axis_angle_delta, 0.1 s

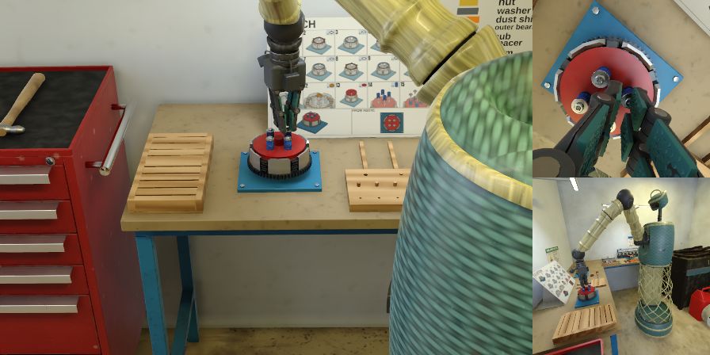R 575 -704 129, 0 1 -100, -77 -64 -1, 12. Base. Camera 103 688 895, 30 -80 -53, -94 -34 -3

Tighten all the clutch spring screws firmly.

position: -0.3 -0.7 0.0; rotation: 0.01 0.00 1.00 6.5
base: 0.0 0.0 0.0
